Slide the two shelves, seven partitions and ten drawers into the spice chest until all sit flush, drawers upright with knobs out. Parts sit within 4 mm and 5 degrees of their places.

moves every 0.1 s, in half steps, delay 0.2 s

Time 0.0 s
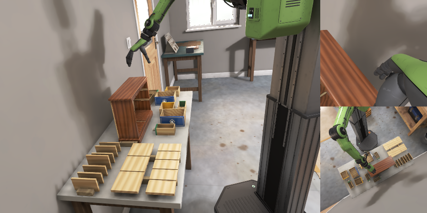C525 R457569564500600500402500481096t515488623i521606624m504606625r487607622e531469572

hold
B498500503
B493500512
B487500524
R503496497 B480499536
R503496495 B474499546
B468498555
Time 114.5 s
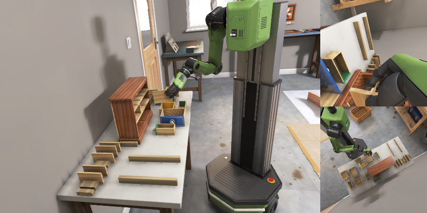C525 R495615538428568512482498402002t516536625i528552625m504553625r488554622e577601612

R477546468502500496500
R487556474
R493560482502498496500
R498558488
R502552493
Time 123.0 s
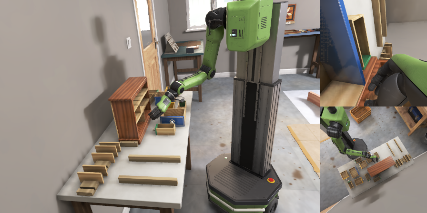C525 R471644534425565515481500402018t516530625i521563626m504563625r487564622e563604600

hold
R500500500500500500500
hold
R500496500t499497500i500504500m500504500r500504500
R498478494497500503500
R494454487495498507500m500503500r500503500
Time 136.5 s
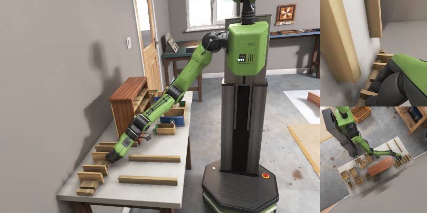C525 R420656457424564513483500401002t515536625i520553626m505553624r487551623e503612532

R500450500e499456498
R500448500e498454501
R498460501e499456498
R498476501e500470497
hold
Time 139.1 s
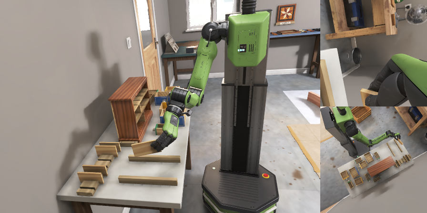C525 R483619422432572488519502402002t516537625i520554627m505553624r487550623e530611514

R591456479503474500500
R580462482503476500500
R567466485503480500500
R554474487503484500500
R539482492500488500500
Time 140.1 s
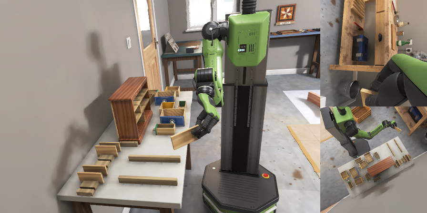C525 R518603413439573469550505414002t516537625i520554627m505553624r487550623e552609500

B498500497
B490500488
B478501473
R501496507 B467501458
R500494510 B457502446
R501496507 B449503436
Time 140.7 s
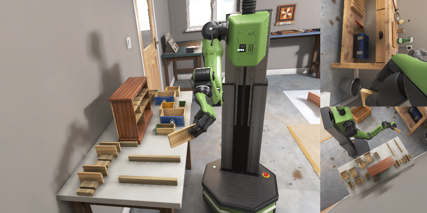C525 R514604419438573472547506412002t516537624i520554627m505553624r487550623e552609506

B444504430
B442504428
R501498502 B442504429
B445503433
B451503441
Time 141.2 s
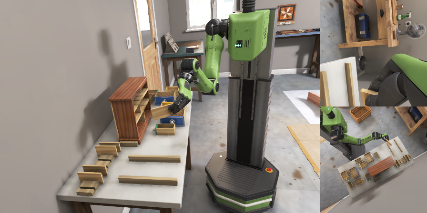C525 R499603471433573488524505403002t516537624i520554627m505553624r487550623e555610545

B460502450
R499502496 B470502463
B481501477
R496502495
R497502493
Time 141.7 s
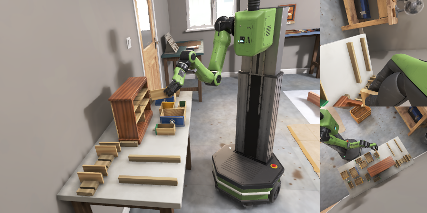C525 R496603517432573502503505400002t516537624i520554627m505553624r487550623e567610577

hold
hold
hold
hold
hold
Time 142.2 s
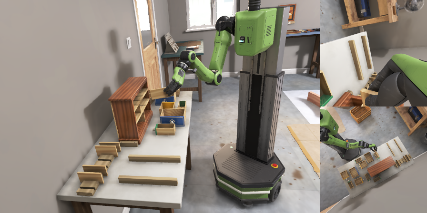C525 R496603519432573502502505400002t516537624i520554627m505553624r487550623e568609579

hold
hold
hold
R487506500501502502500
R473512498501504502500
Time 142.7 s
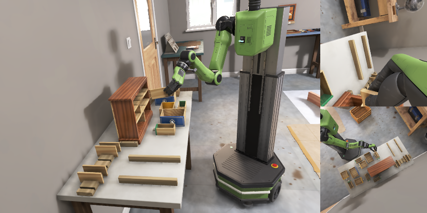C525 R496603519432573502502505400002t516537624i520554627m505553624r487550623e568609579

R470514501501504502500
R474512503501504502500
R486506501
hold
hold
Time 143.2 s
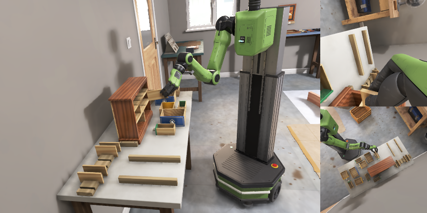C525 R491606520431572505499506400002t516537624i520554627m505553624r487550623e565609580

hold
R490500500500502500500
R480502501501502502500
R476500502501502502500
R476500502501504502500
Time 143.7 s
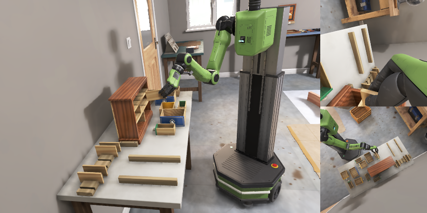C525 R489606520431572506498507400002t516537624i520554627m505553624r487550623e564608580

R474500503501504502500
R477500503
R486500501501502502500
hold
hold
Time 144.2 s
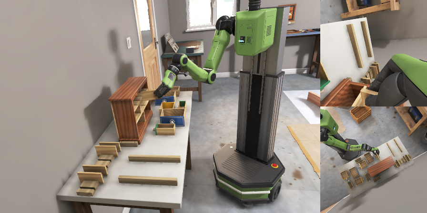C525 R482606520430571509495508400002t516537624i520554627m505553624r487550623e559606581

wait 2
R500500500
R496500501
R493500501501500502500
R490498500
R489496499500502500500
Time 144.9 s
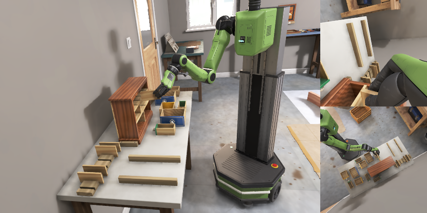C525 R481606521430571510494508400002t516537624i520554627m505553624r487550623e559606581

R487498500
R488500502500502500500
R490502503501500502500
R494504505502498506500
R495506507502496509500
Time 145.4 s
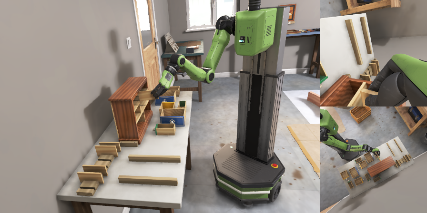C525 R478606521430571511493509401002t516537624i520554627m505553624r487550623e557605581

R493506508501498507500
R491504505501500504500
R490504503501500504500
R490504503501500504500
R493504503
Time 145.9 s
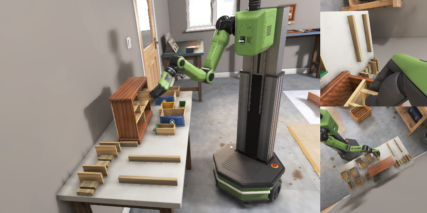C525 R476607522426566511494510401002t516537624i520554627m505553624r487550623e557606583

hold
R498500501501500502500
hold
hold
R487500503498504501500
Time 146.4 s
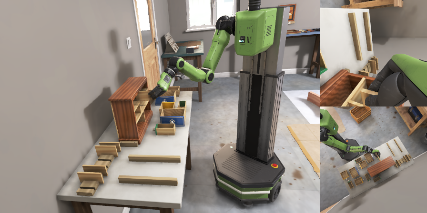C525 R475608522425565511495510401002t516537624i520554627m505553624r487550623e556606584

R473500504498506501500
R464498506500506500500
R464498506500506500500
R464498506500506500500
R465498508501506502500
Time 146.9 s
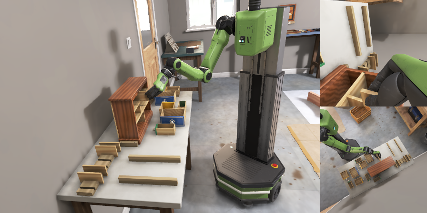C525 R469608523425565513491510401002t516537624i520554627m505553624r487550623e553604584

R469498507
R475500504500504500500
R485498504
R494498505498502501500
hold
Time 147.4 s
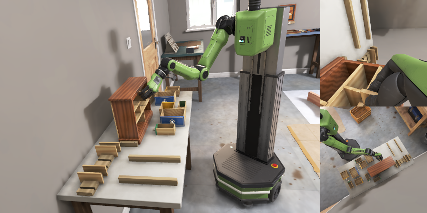C525 R461608524426565517487511401002t516537625i520554627m505553624r487550623e548601584

hold
R500500503500500500500t503527489i499482493m500495498r501495498
Rt501509497i500494498m500498499r500498499
Rt500499500i500501500m500501500r500501500
Rt500498500i500502501m500502500r500502500
Rt500498499i500507501m500504500r500504500
Rt500497499i500508501m500505500r500504500
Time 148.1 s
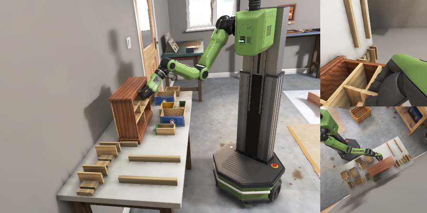C525 R461608524425564517487510401004t516534625i520553626m505553625r487551623e548600584

R500500500t499494499i500513499m500508500r501511499
Rt499497500i500506498
Ri501502498
Rr500503499
Rt500501500m500501501
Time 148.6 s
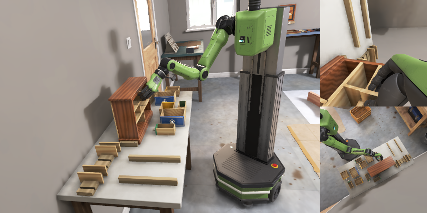C525 R461608525425564517487510401019t516529624i520565626m504562625r488561622e548600584

Ri500499500
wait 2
R504500499
R516500497499498498500
R527500496
R539498494499496498500
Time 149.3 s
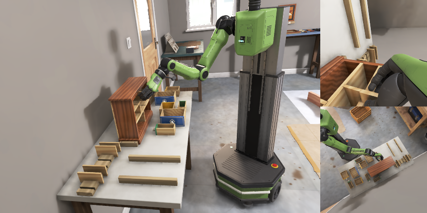C525 R461608524425564516487510401019t515530624i521563625m504564626r488564621e548601584

R545500495497496497500
R538508506499498498500
R524512517
R512514521
R502512519501502502500
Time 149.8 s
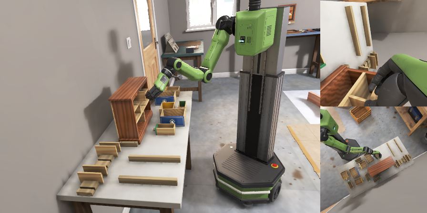C525 R471609524426566513490509401019t515530624i521563625m504564626r488564621e554605585

R492508512501502502500
R482504507501502502500
R474500503501504502500
R474500503
R474500503501502502500
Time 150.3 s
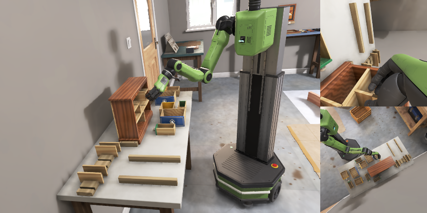C525 R470611528425565515488509401019t515530624i521563625m504564626r488564621e555607588

R475500504503502500500
R477498503501502502500
R481498502501502502500
R488500502
hold
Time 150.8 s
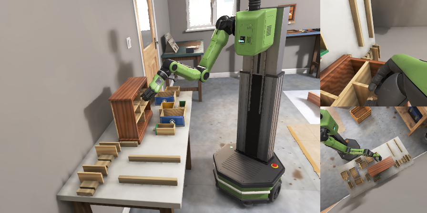C525 R463611529425564518485511402019t515530624i521563625m504564626r488564621e550604588

Rr499500501
hold
R498500501
R500502500
R503504500499500498500
R509502498
R516502497499498498500
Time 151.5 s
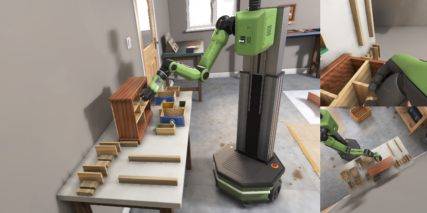C525 R463611529425564518486511402019t515530624i521563625m504564626r487563622e550604588

R530500496499498498500
R543498493496496498500
R541498493496496498500
R530500496499496498500
R516498497
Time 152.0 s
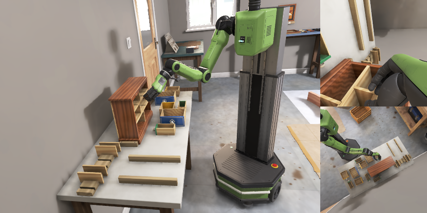C525 R469611528425565515487509401019t515530624i521563625m504564626r487564622e554606588

hold
R500500500
hold
hold
R500510500e500510500
R500526500e500526500
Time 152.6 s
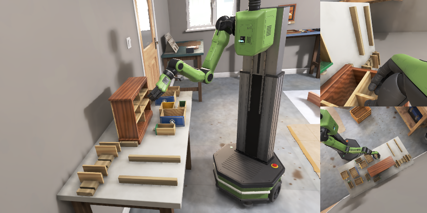C525 R473611527426565514489509401019t515530624i521563625m504564626r487564622e556608588

R500536500e500538500
R500534500e499536498
R500520500e499522498
hold
hold
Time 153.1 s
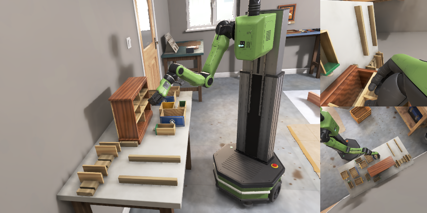C525 R473618527426566514489509401019t515530624i521563625m504564626r487564622e556614588

hold
hold
B501500501
B507500507
B518500519
B532501529
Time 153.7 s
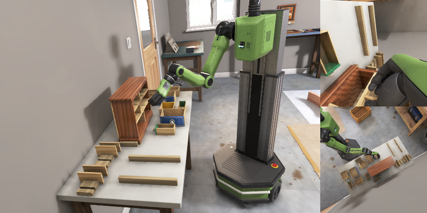C525 R473618527426565514490509401019t515530624i521563625m504564626r487564622e556615588

R495506491 B544501536
B553501544
R499502496 B558501551
B561502558
B561502560
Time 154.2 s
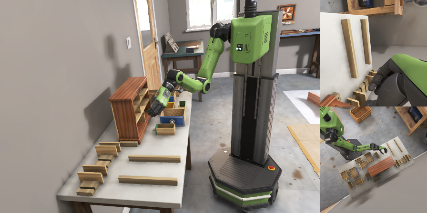C525 R472619490425566502504509400019t515530624i521563625m504564626r487564622e545615562

B558501557
R502500499500500500500 B552501551
R503498503 B542500544
B531500533
R502496506 B517499520
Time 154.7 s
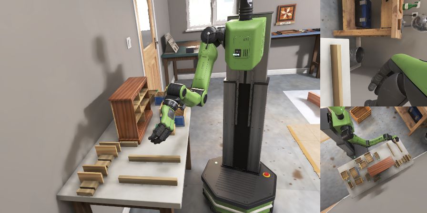C525 R478619431426566486526509404019t515530624i521563625m504564626r487564622e533615519

hold
R501496507
hold
R500500500500500500500
hold
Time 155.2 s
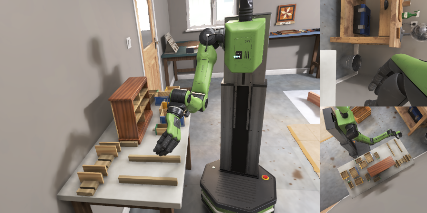C525 R482619417427566481532509406019t515530624i521563625m504564626r487564622e532615507

hold
hold
hold
hold
R486510511500504500500t500497500i500503500m500503500r501503500 B500500500
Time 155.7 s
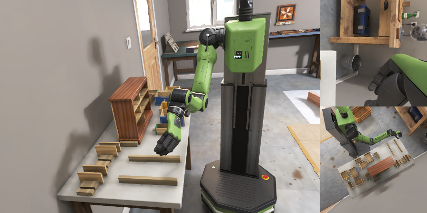C525 R482619416427566481532509406019t515530624i521563625m504564626r487564622e532615506

R472520525499510498500
R457530539500516497500i500503500
R446536551500518497500
R439540559499520498500
R436538564499522498500
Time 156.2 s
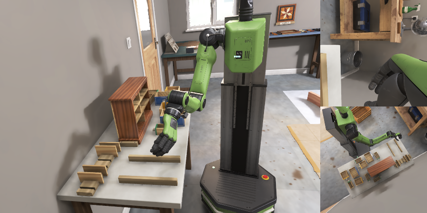C525 R477622421427566486526508404024t515527624i521566625m504566626r488567622e529617511

R434534568497522500500
R437530569497522500500
R440526569497520500500
R440522566496518501500
R443518566497518503500
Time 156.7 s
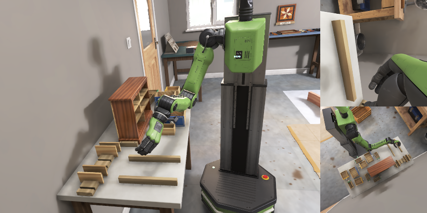C525 R460632439426567500506506400025t515527624i521567625m504567626r488567622e519618527

R445516565497516503500
R448512563495516504500
R449510558494514502500
R452514546497510503500
R457520532500506503500
